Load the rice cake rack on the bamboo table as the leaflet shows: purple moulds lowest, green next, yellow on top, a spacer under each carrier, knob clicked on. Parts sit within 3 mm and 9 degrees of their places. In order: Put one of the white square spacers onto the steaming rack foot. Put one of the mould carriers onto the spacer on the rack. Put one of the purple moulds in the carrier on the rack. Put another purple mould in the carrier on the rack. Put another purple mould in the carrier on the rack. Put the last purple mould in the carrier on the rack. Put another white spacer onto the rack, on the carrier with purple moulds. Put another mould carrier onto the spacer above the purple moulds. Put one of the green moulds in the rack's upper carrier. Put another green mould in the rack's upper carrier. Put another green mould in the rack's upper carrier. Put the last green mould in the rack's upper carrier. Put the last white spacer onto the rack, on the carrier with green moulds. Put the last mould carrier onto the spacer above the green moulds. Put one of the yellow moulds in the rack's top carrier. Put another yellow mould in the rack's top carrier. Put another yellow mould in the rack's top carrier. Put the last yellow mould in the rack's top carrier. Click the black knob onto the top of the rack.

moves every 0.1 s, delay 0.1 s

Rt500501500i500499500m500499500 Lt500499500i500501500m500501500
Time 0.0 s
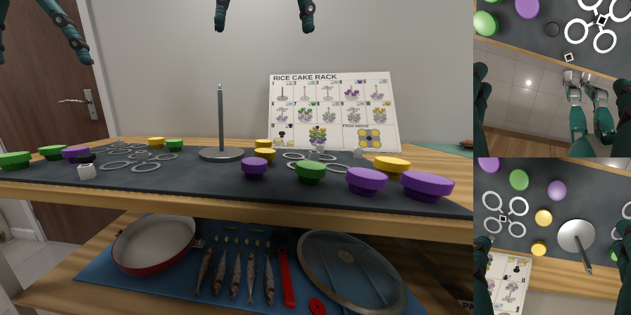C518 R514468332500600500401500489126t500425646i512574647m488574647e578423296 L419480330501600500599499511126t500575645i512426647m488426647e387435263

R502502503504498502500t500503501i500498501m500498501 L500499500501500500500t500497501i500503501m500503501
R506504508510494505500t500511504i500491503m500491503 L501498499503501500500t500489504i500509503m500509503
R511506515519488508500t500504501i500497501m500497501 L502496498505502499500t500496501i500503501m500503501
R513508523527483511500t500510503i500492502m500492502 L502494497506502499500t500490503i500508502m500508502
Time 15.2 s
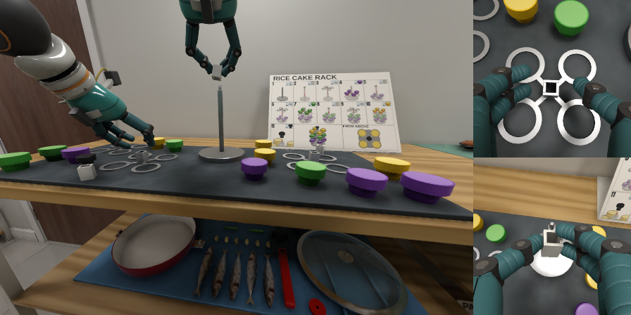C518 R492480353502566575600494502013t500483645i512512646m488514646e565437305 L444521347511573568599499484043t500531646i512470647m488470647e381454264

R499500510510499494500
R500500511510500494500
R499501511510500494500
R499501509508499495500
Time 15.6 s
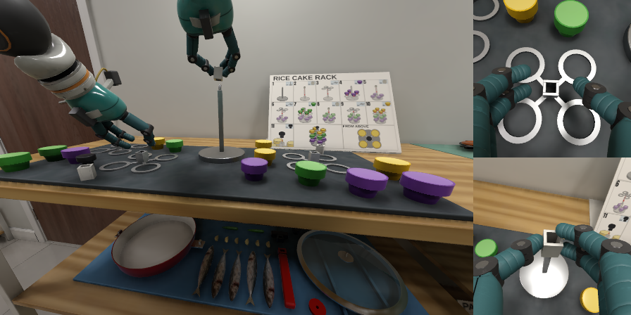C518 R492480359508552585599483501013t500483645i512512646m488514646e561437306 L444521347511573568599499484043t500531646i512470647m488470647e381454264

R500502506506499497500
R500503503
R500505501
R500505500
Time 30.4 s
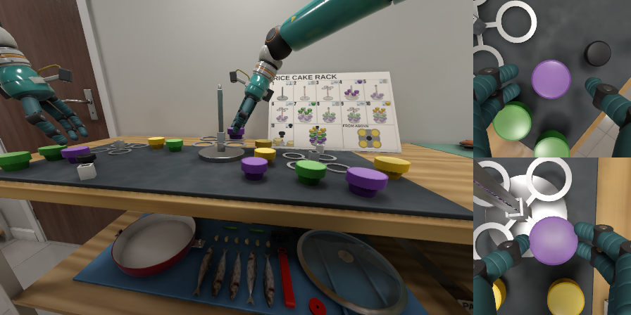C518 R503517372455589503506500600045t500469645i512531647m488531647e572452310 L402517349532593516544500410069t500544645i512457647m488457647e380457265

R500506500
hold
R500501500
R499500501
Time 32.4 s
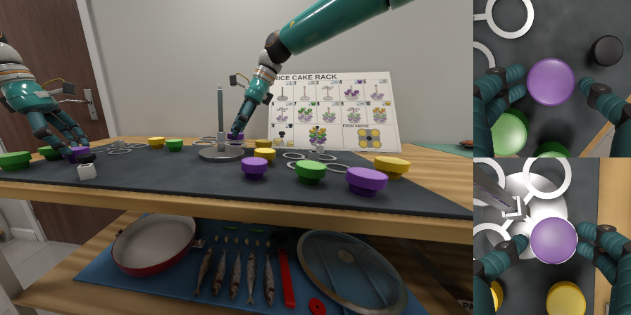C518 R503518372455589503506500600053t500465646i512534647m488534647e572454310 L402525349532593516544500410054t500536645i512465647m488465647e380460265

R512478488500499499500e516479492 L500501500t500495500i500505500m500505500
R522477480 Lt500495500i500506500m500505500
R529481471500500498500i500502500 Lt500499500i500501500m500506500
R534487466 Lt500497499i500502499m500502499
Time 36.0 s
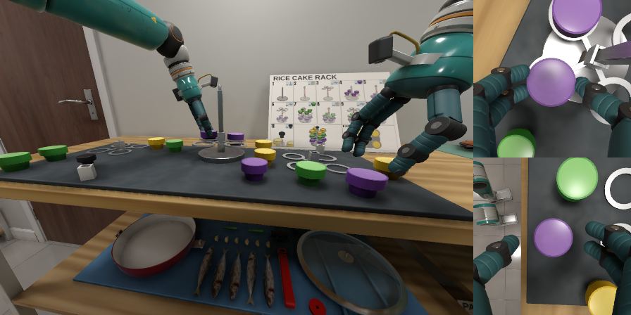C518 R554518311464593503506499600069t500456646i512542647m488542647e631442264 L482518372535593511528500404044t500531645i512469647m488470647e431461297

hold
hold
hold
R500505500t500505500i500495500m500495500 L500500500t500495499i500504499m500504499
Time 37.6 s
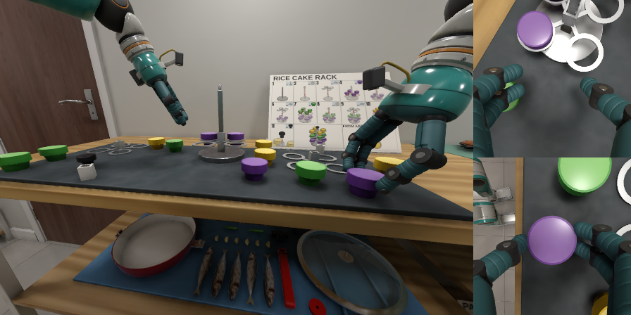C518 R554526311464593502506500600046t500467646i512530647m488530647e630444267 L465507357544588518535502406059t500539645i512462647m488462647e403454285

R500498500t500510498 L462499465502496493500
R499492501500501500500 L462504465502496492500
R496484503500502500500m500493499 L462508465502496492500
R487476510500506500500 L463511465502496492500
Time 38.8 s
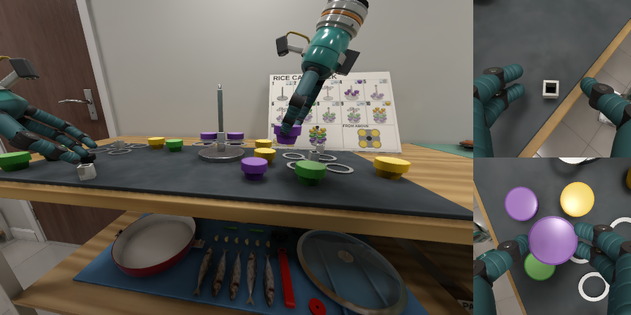C518 R525510333468594516544500590044t500469645i512530646m488530647e608432287 L429520324560572535550501413059t500539645i512462647m488462647e368456237

R460503530500515501500e453495524
R463507531500515500500
R467510529501513500500
R475508522501509500500
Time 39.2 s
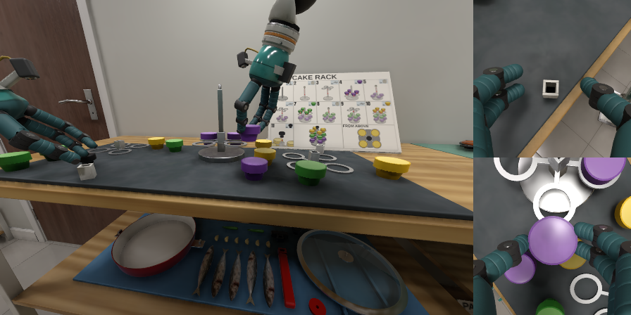C518 R508512346472594522563500578044t500469645i512530646m488530647e587430298 L429520324560572535550501413059t500539645i512462647m488462647e368456237

R485505514501506500500
R493503507
hold
hold
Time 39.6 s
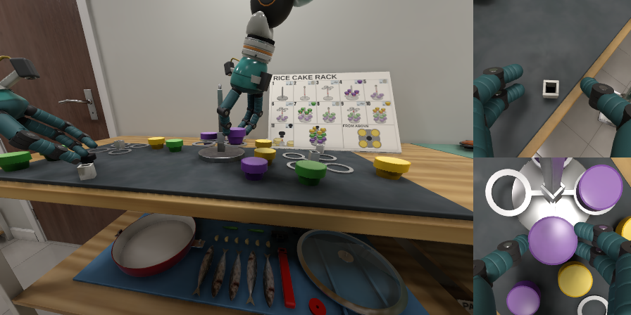C518 R502514351474593525569500573044t500469645i512530646m488530647e577432302 L429520324560572535550501413059t500539645i512462647m488462647e368456237

hold
R500504500 Lt500495500i500505500m500505500
R500508500
R500510500 Lt500495500i500505500m500505500
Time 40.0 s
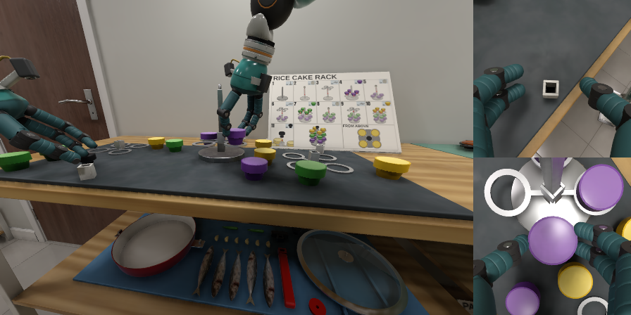C518 R502515352474593525569499573044t500469645i512530646m488530647e577432302 L429520324560572535550501413055t500537645i512464647m488464647e368456237

R499508500 Lt500495500i500505500m500505500
R500506500 Li500503499m500503499
R500503500 Lt500498500i500503500m500502500
Lt500497499i500503499m500503499
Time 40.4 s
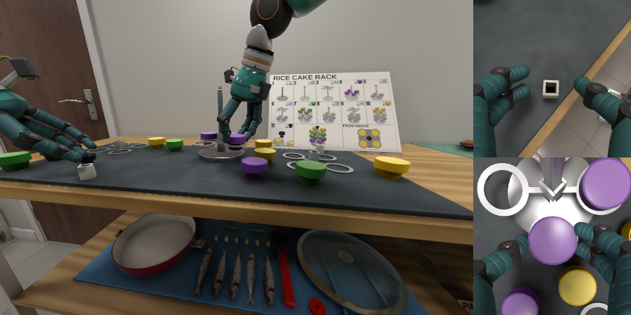C518 R502518352474593525569499573044t500469645i512530646m488530647e577434303 L429520324560572535550501413045t500531646i512469647m488469646e368456237

Lt500499500i500501500m500501500
hold
Lt500501500m500499500
Rt500507499i500495500m500494499 Lt500501500
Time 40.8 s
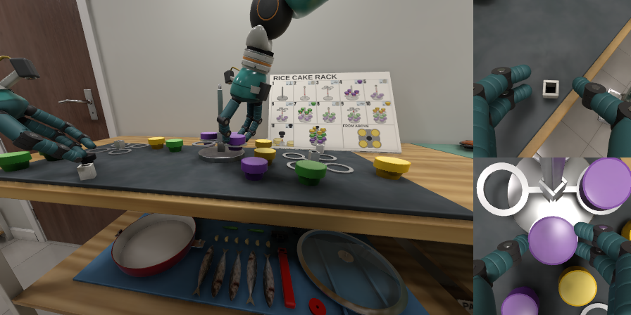C518 R502518352474593525569500573044t500469645i512530646m488530647e576434303 L429520324560572535550501413043t500530645i512470646m488471646e368456237

Rt500502500i500498500m500498500
Rt500499500i500501500m500501500
Rt500498500i500502500m500502500
Rt500497500i500503500m500504500
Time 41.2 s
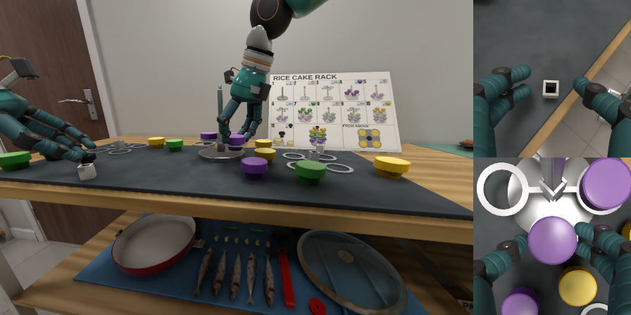C518 R502518352474593525569500573047t500467646i512531647m488531647e576434303 L429520324560572535550501413044t500531645i512470646m488470646e368456237

R500497500t500496500i500504500m500504500
R501493499t500490500i500511500m500511500
R502485495500502500500
R504480489500504500500
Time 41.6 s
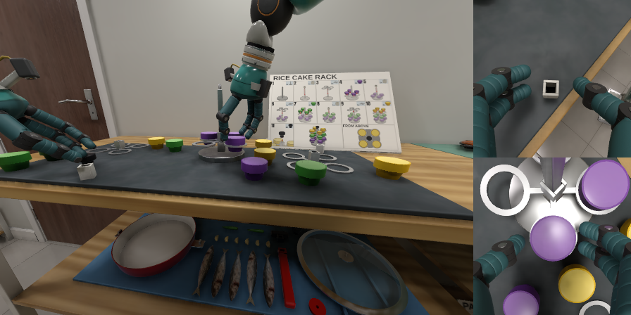C518 R502516351474593525569499573061t500460646i512538647m488538647e577433302 L429520324560572535550501413044t500531645i512470646m488470646e368456237

R507479478500507500500e508476485
R511484468499511500500
R513492462500513500500
R514503459500514500500e510485486
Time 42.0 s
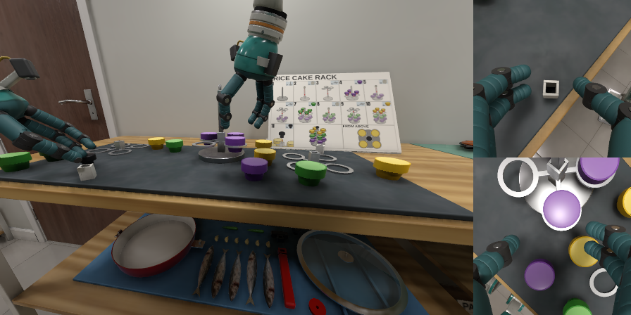C518 R506509340477593528578500563069t500457646i512543647m488543647e581424296 L429520324560572535550501413044t500531645i512470646m488470646e368456237

R511513463499513500500e507495494
R509520471499512500500e500500500
R505520483499509500500
R502517492500505500500
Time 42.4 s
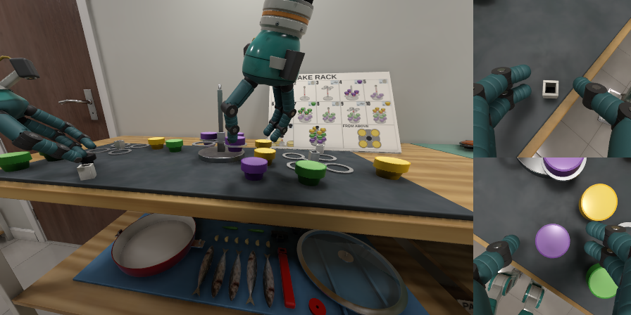C518 R511514326483593532588500548069t500457646i512543647m488543647e583420293 L429520324560572535550501413044t500531645i512470646m488470646e368456237

R501510497
hold
hold
R500505501t500504500i500496500m500496500
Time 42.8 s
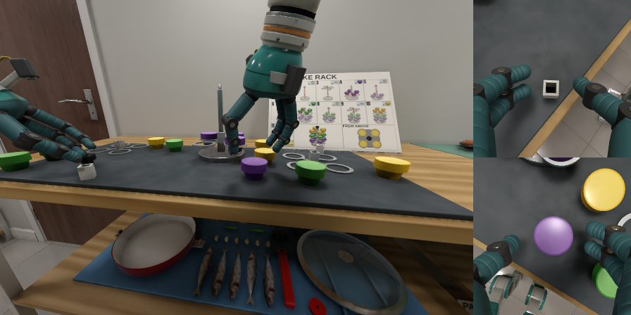C518 R511518325483593532589500545069t500457646i512543647m488543647e582421294 L429520324560572535550501413044t500531645i512470646m488470646e368456237

R500511501499500500500t500505500i500495500m500495500
R500515500t500505500i500495500
R500515500t500505500i500495500m500495500
R500512500t500505500i500495500m500495500
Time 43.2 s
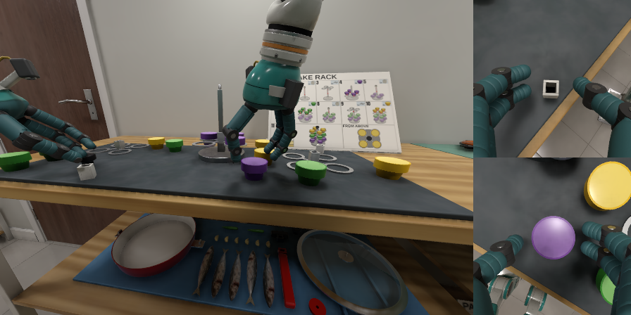C518 R511523325484593531589500545060t500461646i512538647m488539647e581423296 L429520324560572535550501413044t500531645i512470646m488470646e368456237

R500508500t500505500i500495500m500495500
R500504500t500505500i500495500m500495500
Rt500505500i500495500m500495500
Rt500505500i500495500m500494500
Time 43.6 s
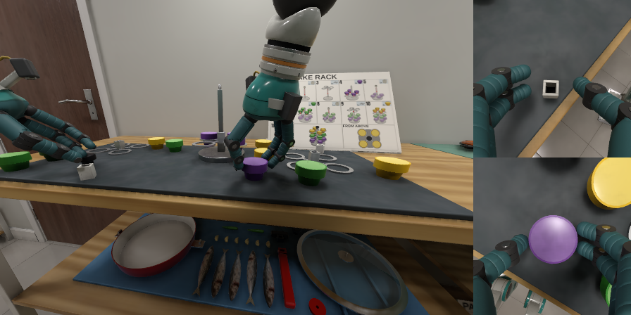C518 R511526325484593532589500545049t500467646i512533647m488533647e580426298 L429520324560572535550501413044t500531645i512470646m488470646e368456237

Rt500501500i500499500m500494500
Rt500502499i500498499m500498499
Rt500506499i500496499m500497499
Rt500510498i500493499m500495499
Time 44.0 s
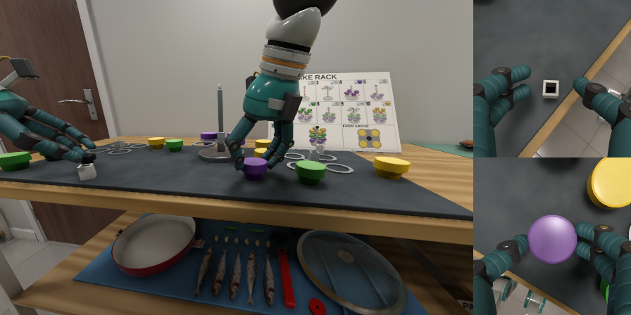C518 R511526325483593532589500545046t500468646i512531647m488530647e580426298 L429520324560572535550501413044t500531645i512470646m488470646e368456237

R500499501t500510498m500494499
R498492501t500510498i500493499m500493499
R495484503500502500500i500492499
R487478508500507500500e486487495
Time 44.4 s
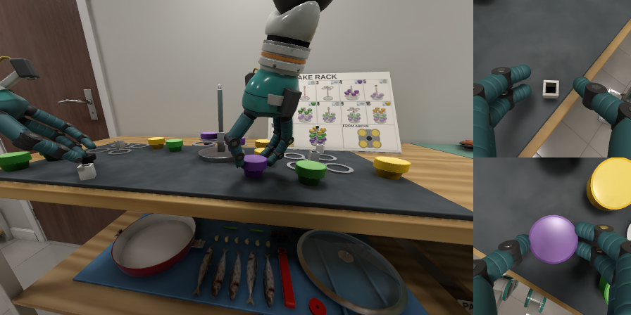C518 R511523325484593532589501545044t500469646i512531647m488531647e580425297 L429520324560572535550501413044t500531645i512470646m488470646e368456237

R477475513500512499500m500492498
R467477518500515499500
R462482522500517500500
R460488526501517500500
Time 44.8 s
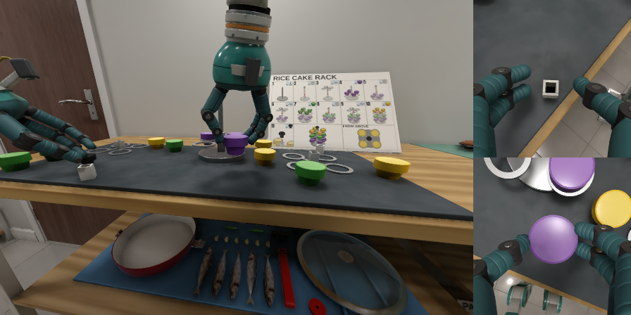C518 R500514332490594534596500528044t500469646i512531647m488530647e570421296 L429520324560572535550501413044t500531645i512470646m488470646e368456237

R461494529501517500500
R466500532500517500500
R474504533500515500500
R485506527501510501500
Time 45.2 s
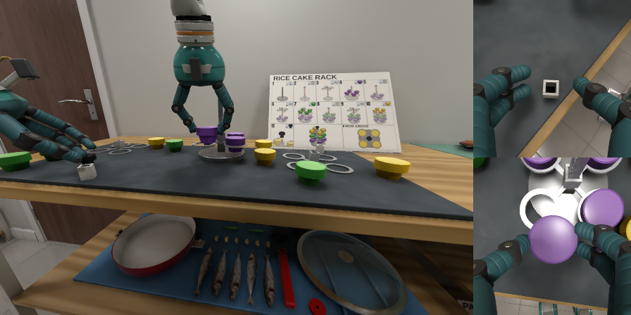C518 R484512345500594535600499502044t500469646i512531647m488530647e551426299 L429520324560572535550501413044t500531645i512470646m488470646e368456237

R494506518501506501500
R499503509
hold
hold
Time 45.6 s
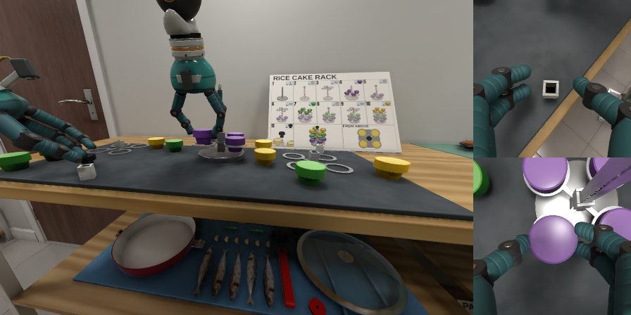C518 R481514351502594535600500494044t500469646i512531647m488530647e543432301 L429520324560572535550501413044t500531645i512470646m488470646e368456237

R501500500501500500500
hold
hold
R500504500
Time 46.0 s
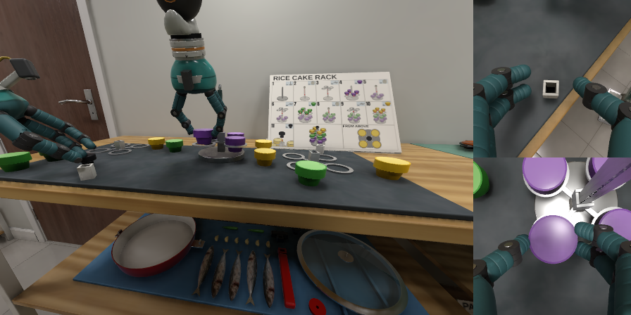C518 R482514351502593536600500494044t500469646i512531647m488530647e543432301 L429520324560572535550501413044t500531645i512470646m488470646e368456237

R499509500e496502500
R499511500
R499509500
R500507500
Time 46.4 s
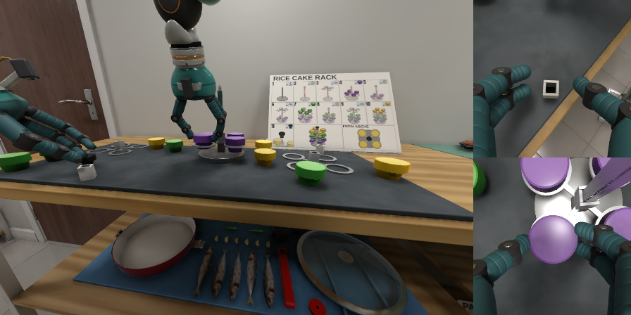C518 R481518351502593536600500494044t500469646i512531647m488530647e542433301 L429521324560572535550501413044t500531645i512470646m488470646e368456237

R500504500
hold
hold
hold
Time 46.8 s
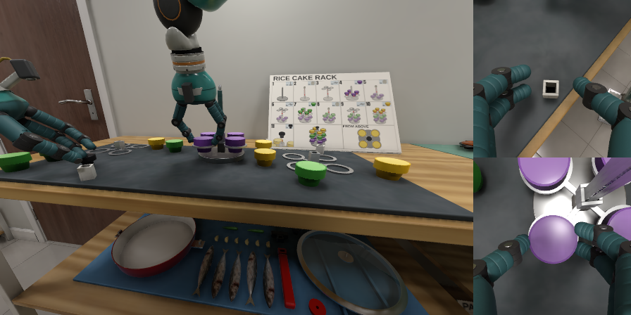C518 R481519351502593536600500494044t500469646i512531647m488530647e542434302 L429521324560572535550501413044t500531645i512470646m488470646e368456237

Rt500505499i500496499m500496499 L500505500t500495500i500505500m500504500
Rt500499500i500499500m500499500 L500512500
Rt500498500i500502500m500501500 L500516500i500505500m500504500
Rt500498500i500503500m500503500 L500517500t500495500i500505500m500504500
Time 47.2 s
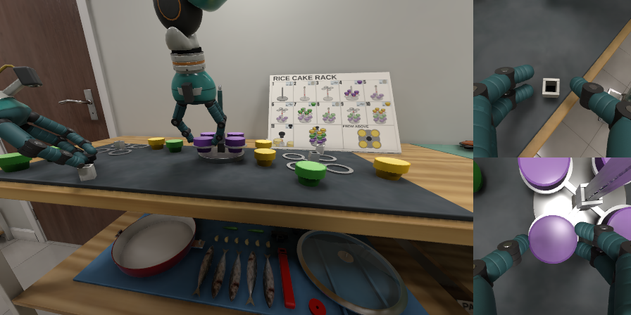C518 R481519351502593536600500494046t500468646i512531647m488531647e542434302 L429524324560572535550501413036t500527645i512474646m488473646e368457238

R501496500t500497500i500504500m500504500 L500513500i500505500m500504500
R502491500t500494500i500506500m500507500 L500509500t500496500i500505500m500504500
R507483499501500500500 Lt500496500i500505500m500504500
R515478497502500499500 Lt500496500i500505500m500504500
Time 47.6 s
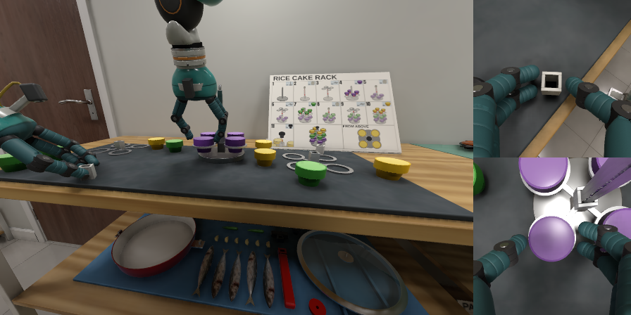C518 R482517351502593536600500494056t500463646i512536647m488536647e543433301 L429529324560572535550501413027t500522645i512479646m488477646e368459239

R528478495504501499500m500501500 Lt500496500i500505500m500504500
R540483493505502499500 Lt500496500i500505500m500504500
R548488493506502500500e538475488 Lt500496500i500505500m500504500e501497502
R551493493506502499500e544483490 Lt500501500i500499500m500504500
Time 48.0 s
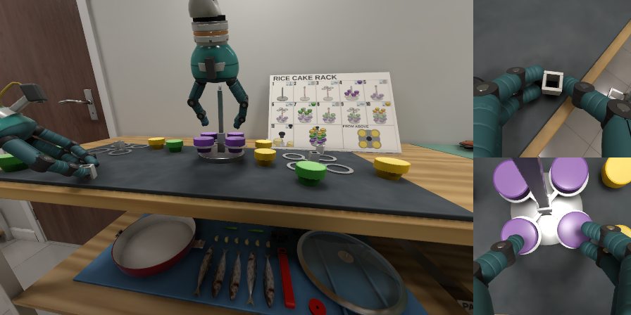C518 R496508349504591542600500492060t500461646i512538647m488538647e553424298 L429529324560572535550501413018t500518645i512484647m488481646e368459239

R551498492506501499500e547493493 Li500499500m500504501
R551501493506501499500e550502495 L500500500t500498499i500503499m500499500
R552504494506502499500e550506494 L501493501t500493498i500506498m500501499
R552507495506502499500e550513494 L504484503499501500500t500491498i500508498m500504498
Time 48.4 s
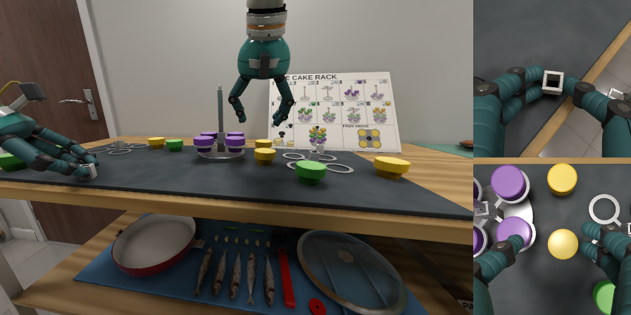C518 R518507346505586551600500491060t500461646i512538647m488538647e574419295 L429528324560572535550501413018t500519645i512484647m488482647e368458239

R551512497506502499500e548517493 L511473510500504500500t500493498i500506498
R549515498506502499500 L518466517500508500500
R546520500506502499500 L523464523500510500500
R540522502505502499500 L526465526500510500500
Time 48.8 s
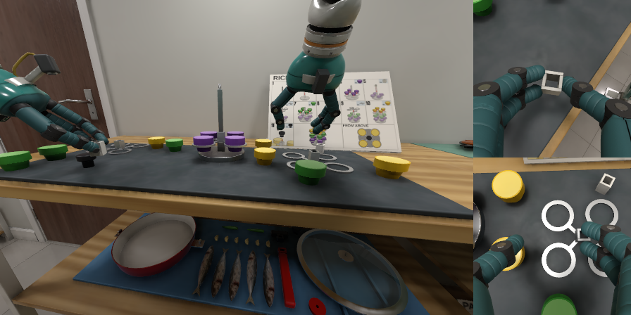C518 R540512345507581558599500488060t500461646i512538647m488538647e595425291 L435516330562572530543500410016t500517645i512485647m488483646e369457243

R526522504504501499500e521522500 L528468527500509500500m500505499e517497537
R512517505e511519504 L528469527500509500500i500507498e520495537
R504509503 L529470527500509500500
R501503501 L530471528500509500500t500493498m500505498
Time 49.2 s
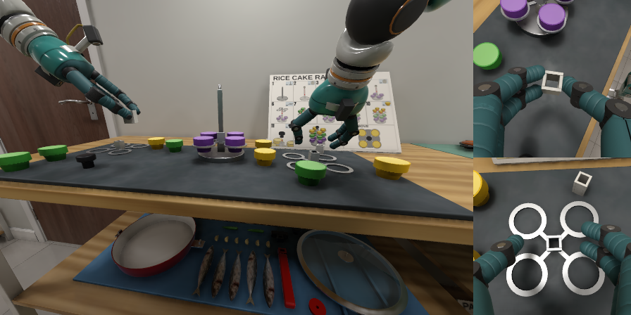C518 R550521347509578562599499487060t500461646i512538647m488538647e604434291 L447502341566572520529500404016t500517645i512485647m488483646e376456259

L531471528501510500500
L532472527501510500500
L534473526500509500500t500492497
L535474525500509500500
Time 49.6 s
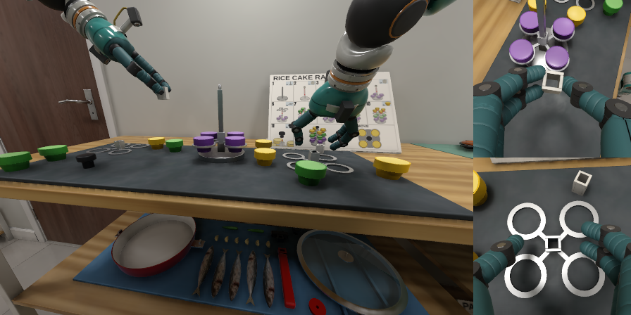C518 R550521347509578562599499487060t500461646i512538647m488538647e605435291 L461489353568572511515501401016t500517646i512485647m488483646e390455275

L537477522500509500500
L536481518501508500500i500507497
L529488512501505501500m500505498
L519495506500503501500t500492497e524495509
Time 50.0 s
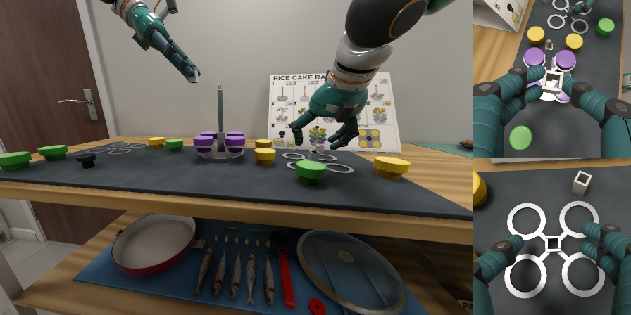C518 R550521347509578562599499487060t500461646i512538647m488538647e604434291 L476480361569572502502501400015t500517645i512485647m488483646e411453289

L509498502500501500500e510496503
Le501497500
hold
hold
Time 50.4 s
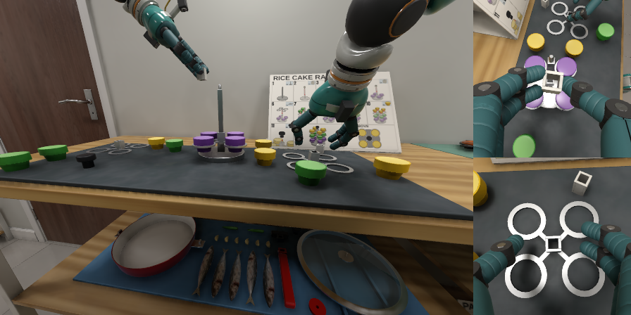C518 R550521347509578562599499487060t500461646i512538647m488538647e605434291 L480479362569573500500501400015t500517645i512485647m488483646e417451292

R500500500t500504500i500496500m500496500 L508500500500498501500
Rt500505500i500495500m500495500 L517500500499496502500
Rt500505500i500495500m500495500 L522500500499494503500
Rt500505500i500495500m500495500 L522500500499494503500
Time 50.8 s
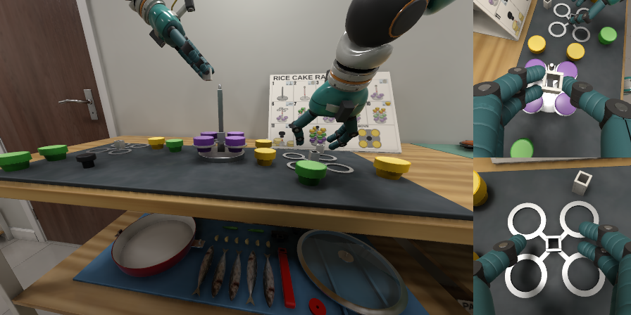C518 R550521347509578562599499487053t500465646i512535647m488535647e605434291 L485479362567574503504500400015t500517645i512485647m488483646e418450292

Rt500504499i500497499m500497499 L516500500499496502500
Rt500503500i500497500m500497500 L509501500500497501500
Rt500503499i500497499 L503503501
Rt500500501i500499500m500501500 L501504500500500500500
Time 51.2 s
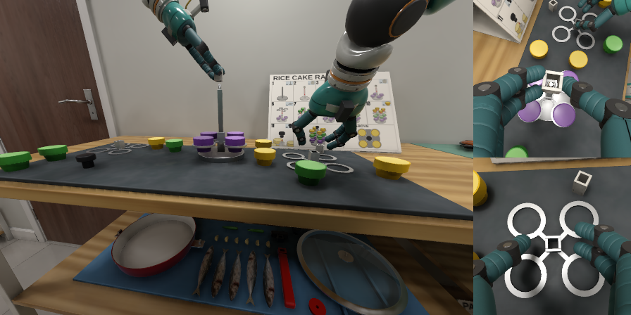C518 R550521347509578562599499487045t500469645i512531647m488531646e605434291 L490480362565576506510499401015t500517645i512485647m488483646e420448292

Rt500499500m500499500 L500506500
Rt500499500 L500506500
Rm500499500 L500504500
hold
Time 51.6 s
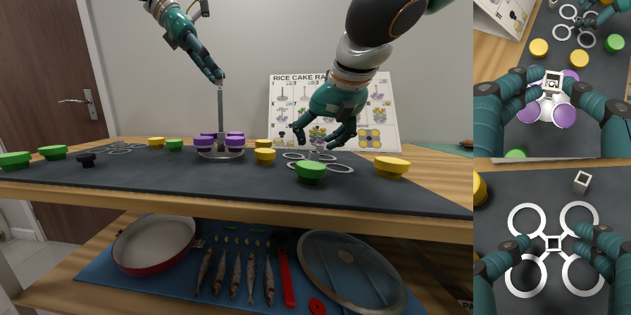C518 R550521347509578562599499487044t500469645i512530646m488530647e605434291 L491482362565576506510499400015t500517645i512485647m488483646e420449292

hold
L500504500
L500508500
L499510500
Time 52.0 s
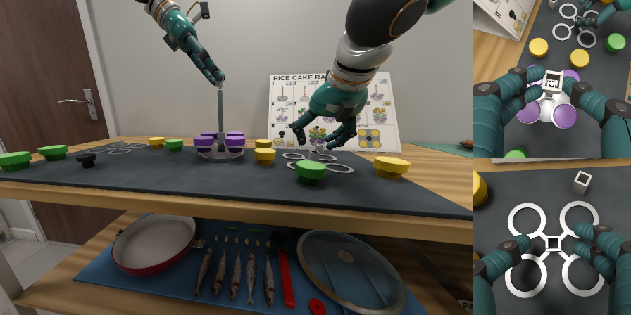C518 R550521347509578562599499487044t500469645i512530646m488530647e605434291 L491483362565576506510499400015t500517645i512485646m488483646e420450292

L499512500500499500500
L500522500
L500531500
L500533500
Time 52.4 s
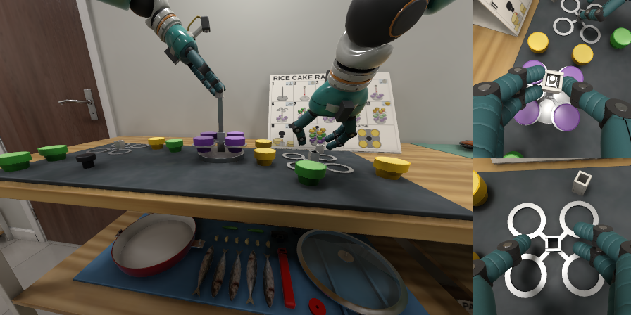C518 R550521347509578562599499487044t500469645i512530646m488530647e605434291 L491491362565576506511499401015t500517645i512485646m488483646e418453293

L500531500
L500529500
L500529500
L500525500e500509501
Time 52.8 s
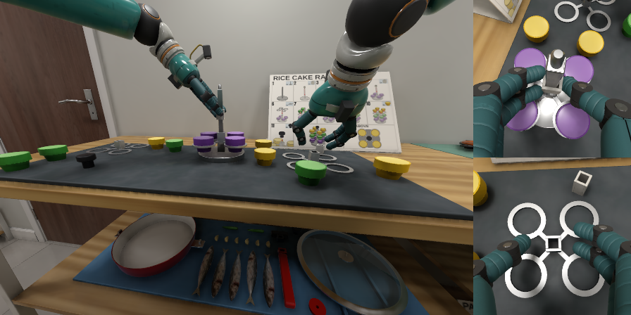C518 R550521347509578562599499487044t500469645i512530646m488530647e605434291 L491505362565576506511499401015t500517645i512485646m488483646e417460293

L500519500
L500509500
hold
L500500500
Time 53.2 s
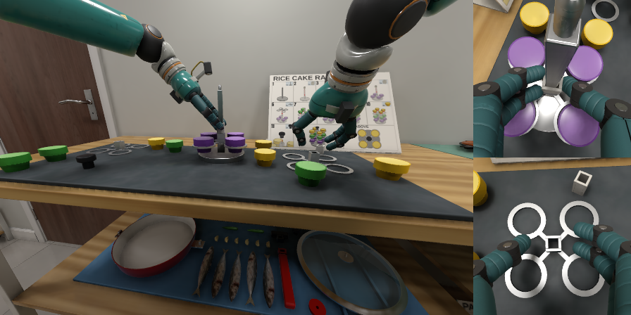C518 R550521347509578562599499487044t500469645i512530646m488530647e604435291 L491512362565576506511499401015t500517645i512485646m488483646e416464293

hold
R500501500t500504500i500496500m500496500 Lt500493497i500506498m500503499
R500505500500501500500t500505500i500495500m500495500 Lt500498499i500502499m500501500
R500511500m500495500 L500500500500500501500t500501500i500499500m500499500
